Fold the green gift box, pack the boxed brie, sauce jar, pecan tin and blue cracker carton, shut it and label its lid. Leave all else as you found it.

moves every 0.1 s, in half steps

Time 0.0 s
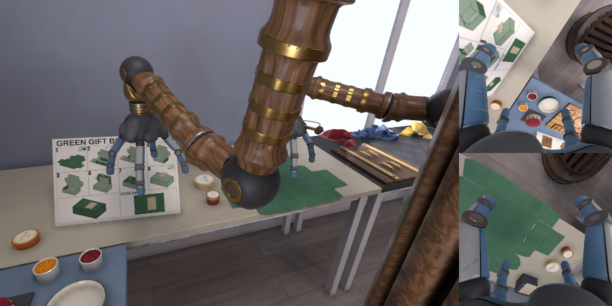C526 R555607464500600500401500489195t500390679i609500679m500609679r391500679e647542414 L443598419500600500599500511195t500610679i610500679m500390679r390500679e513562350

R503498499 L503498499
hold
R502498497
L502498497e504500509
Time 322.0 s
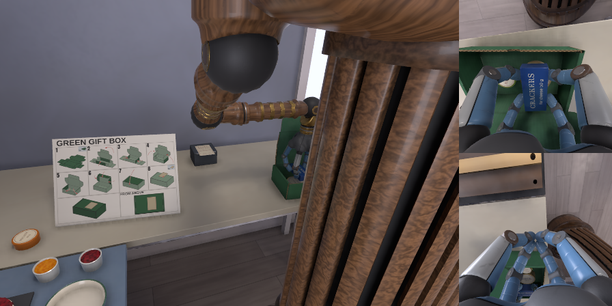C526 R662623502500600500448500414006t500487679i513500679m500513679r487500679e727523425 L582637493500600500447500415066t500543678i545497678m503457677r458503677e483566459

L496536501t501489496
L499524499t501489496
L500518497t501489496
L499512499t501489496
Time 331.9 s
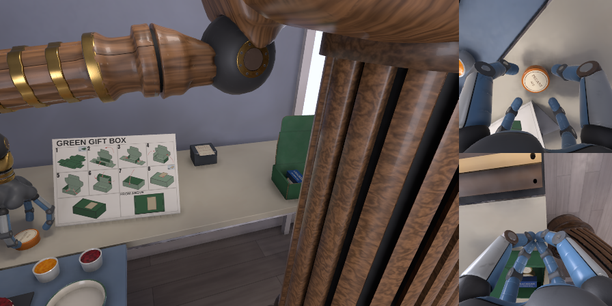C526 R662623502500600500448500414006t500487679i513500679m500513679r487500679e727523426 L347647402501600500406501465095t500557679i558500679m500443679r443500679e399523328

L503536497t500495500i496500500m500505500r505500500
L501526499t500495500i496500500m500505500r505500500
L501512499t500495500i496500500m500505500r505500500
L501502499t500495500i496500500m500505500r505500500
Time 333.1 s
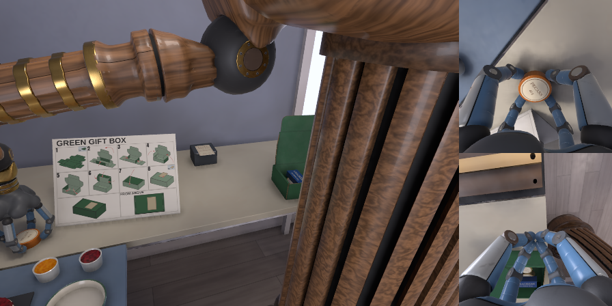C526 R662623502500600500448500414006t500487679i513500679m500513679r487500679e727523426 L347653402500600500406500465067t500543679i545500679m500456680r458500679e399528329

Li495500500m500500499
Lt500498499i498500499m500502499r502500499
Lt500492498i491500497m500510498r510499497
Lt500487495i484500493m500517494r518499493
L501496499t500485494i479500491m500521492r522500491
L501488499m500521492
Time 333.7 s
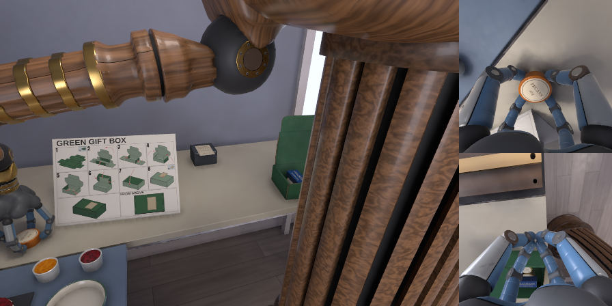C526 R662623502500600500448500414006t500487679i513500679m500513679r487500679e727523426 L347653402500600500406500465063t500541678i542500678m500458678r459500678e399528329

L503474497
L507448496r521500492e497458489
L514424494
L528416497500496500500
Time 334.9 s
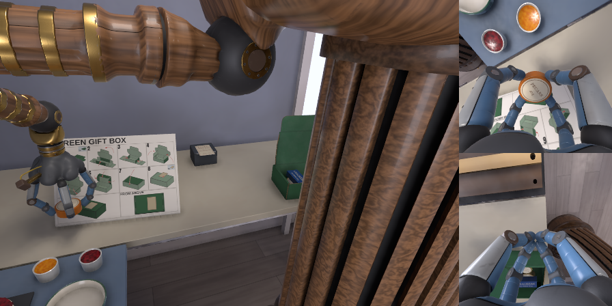C526 R662623502500600500448500415006t500487679i513500679m500513679r487500679e727524426 L385626408499600500422499437063t500541678i541500678m500458678r459500678e402504319

L603500524500474497500
L602498526501474499500
L602498526501476499500
L602500526500482497500e487520530
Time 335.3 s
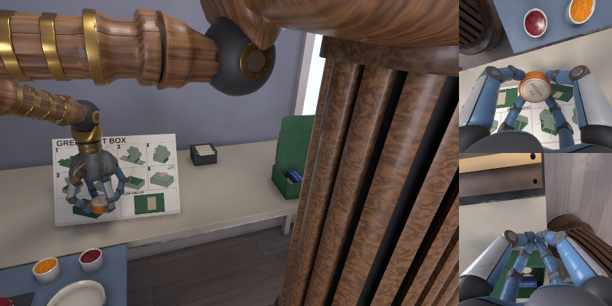C526 R662623502500600500448500414006t500487679i513500679m500513679r487500679e727524426 L408626414499600501436500423063t500541678i541500678m500458678r459500678e401508321

L600502527499486499500e484524544
L600502530500492500500e483528548
L600502530500496497500
L600500530500496497500
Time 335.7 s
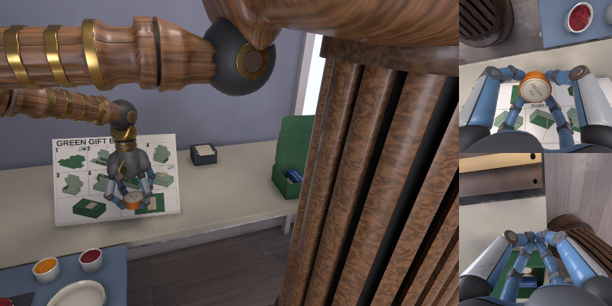C526 R662623502500600500448500414006t500487679i513500679m500513679r487500679e727524426 L431626421500600500442500418063t500541678i541500678m500458678r459500678e397514332

L600500530500496500500
L600502530500496500500
L600502530500496497500
L600502530500496497500
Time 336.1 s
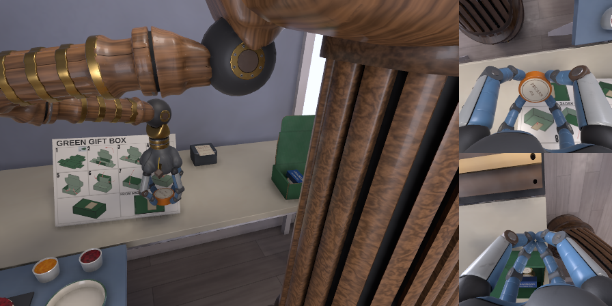C526 R662623502500600500448500414006t500487679i513500679m500513679r487500679e727524426 L453627428500600500445500416063t500541678i541500678m500458678r459500678e394526348

L599502529
L597500530500498500500
L599498531
L599498534
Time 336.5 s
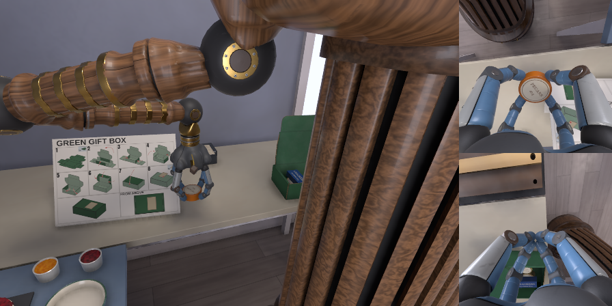C526 R662623502500600500448500414006t500487679i513500679m500513679r487500679e727524426 L475627436500600500447500415063t500541678i541500678m500458678r459500678e396539371

L597498536501498499500e534548616
L597498536
L596498534t500487495i481500493m500521491r521501492
L596496534
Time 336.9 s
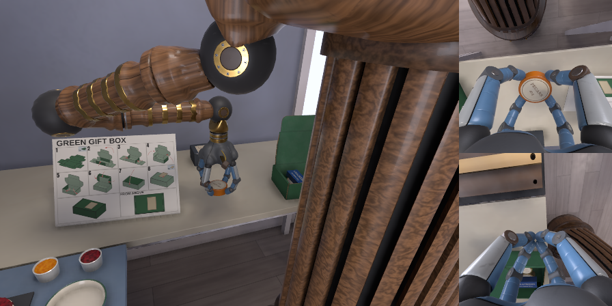C526 R662623502500600500448500414006t500487679i513500679m500513679r487500679e727523426 L497627444500600500448500415063t500541678i541500678m500458678r459500678e405550397

L596496534
L597496536
L597496536e577530601
L596498534e580522595
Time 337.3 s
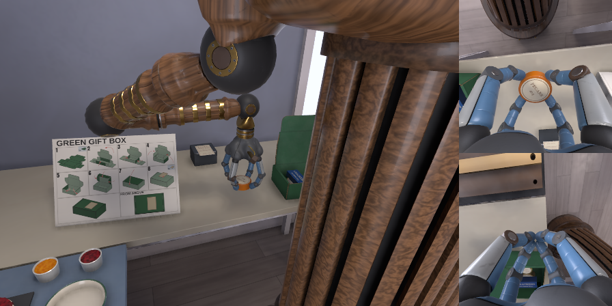C526 R662623502500600500448500414006t500487679i513500679m500513679r487500679e727523426 L519626453500600499448499415063t500541678i541500678m500458678r459500678e421558421

L595498536
L596498531
L596498529
L593498526
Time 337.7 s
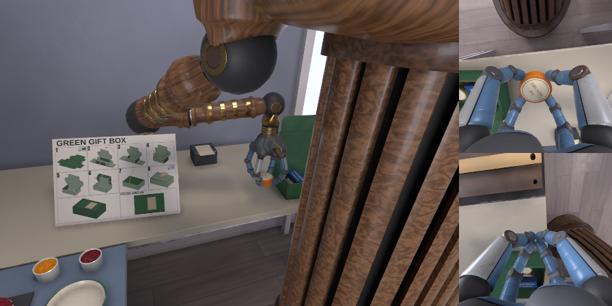C526 R662623502500600500448500414006t500487679i513500679m500513679r487500679e727523426 L541626461500600499448499415063t500541678i541500678m500458678r459500678e440564439

L589498524e585504560
L582498523
L578498524
L573498526
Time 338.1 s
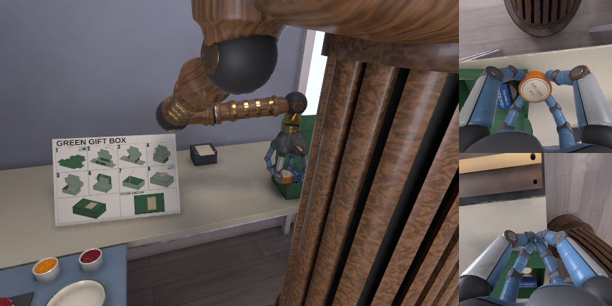C526 R662623502500600500448500414006t500487679i513500679m500513679r487500679e727523426 L561626467500600499448499415063t500541678i541500678m500458678r459500678e459565450

L573498529e573494537
L571500531e572488536
L569500536
L566500541
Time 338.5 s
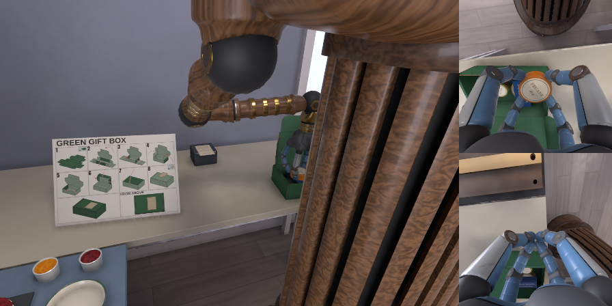C526 R662623502500600500448500414006t500487679i513500679m500513679r487500679e727523426 L577626475499600499448499415063t500541678i541500678m500458678r459500678e475563458

L565500543
L562502545e568482523
L561502547e568478523
L559502551
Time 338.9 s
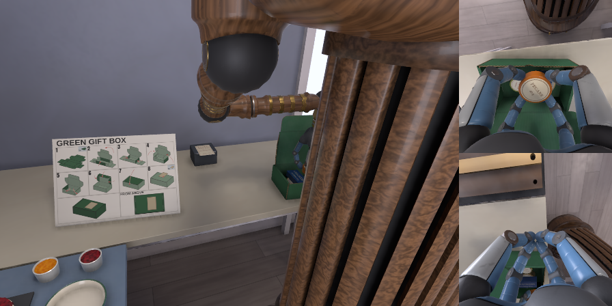C526 R662623502500600500448500414006t500487679i513500679m500513679r487500679e727523426 L592627485499600499448499415063t500541678i541500678m500458678r459500678e491560463

L556502551
L545500543
L531500531m501521492
L514498517
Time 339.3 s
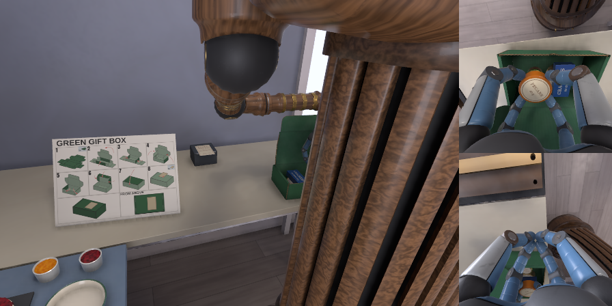C526 R662623502500600500448500414006t500487679i513500679m500513679r487500679e727523426 L603628494500600499448499415063t500541678i541500678m500458678r459500678e503557465

hold
hold
hold
hold
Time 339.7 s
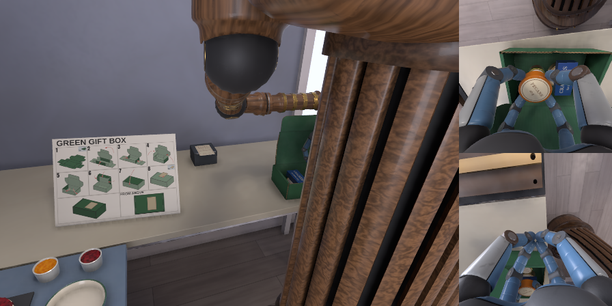C526 R662623502500600500448500414006t500487679i513500679m500513679r487500679e727523426 L603628495500600500448500415063t500541678i542500678m500458678r459500678e503557465

hold
hold
L496498499
hold
hold
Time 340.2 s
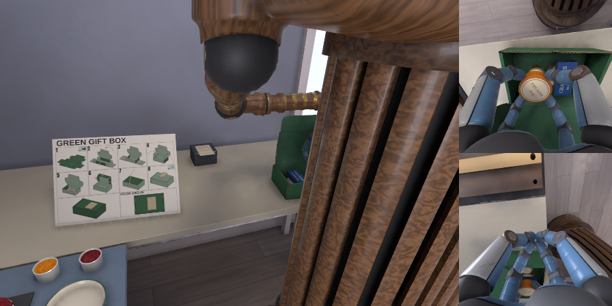C526 R662623502500600500448500414006t500487679i513500679m500513679r487500679e727523426 L603628496500600500448500415063t500541678i542500678m500458678r459500678e503557465

hold
L499516499
L496534501e508508497
L494548503e509512494
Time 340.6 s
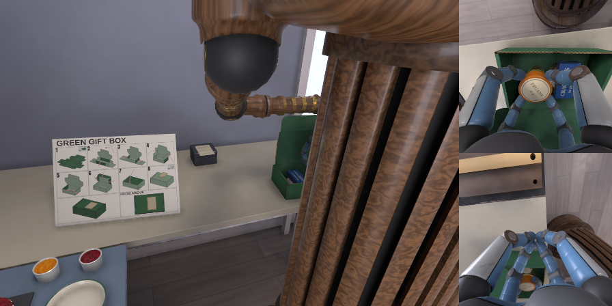C526 R662623502500600500448500414006t500487679i513500679m500513679r487500679e727523426 L603633496500600500448500415063t500541678i542500678m500458678r459500678e503559465

L494550503501500501500
L496540499
L496528499
L497518500
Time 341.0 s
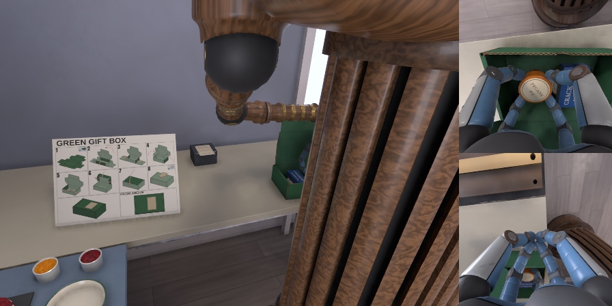C526 R662623502500600500448500414006t500487679i513500679m500513679r487500679e727523426 L602642497499600500448500415063t500541678i542500678m500458678r459500678e504562463

L499512499
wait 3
Lt500493497i490500497m501511496r511501496
Lt500499500i499500500m500501500r501500500
Lt500501500i501500500m500499500r499500500
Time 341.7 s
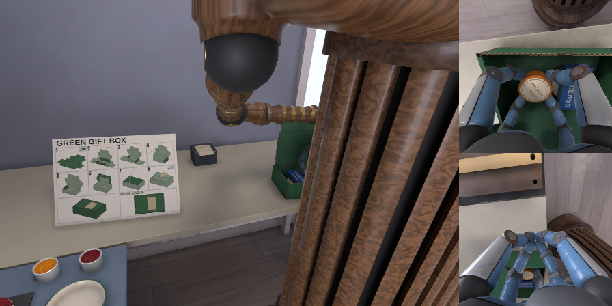C526 R662623502500600500448500414006t500487679i513500679m500513679r487500679e727523426 L602643497500600500448500415065t500542679i543500679m501457678r458500679e504563463

Lt500501500i501500500m500498500r498500500
Lt500502500i502500500m500498500r498500500
Lt500502500i502500500m500498500r498500500
Lt500507500i507500500m500494500r494500500
Li506500500r494500500
hold
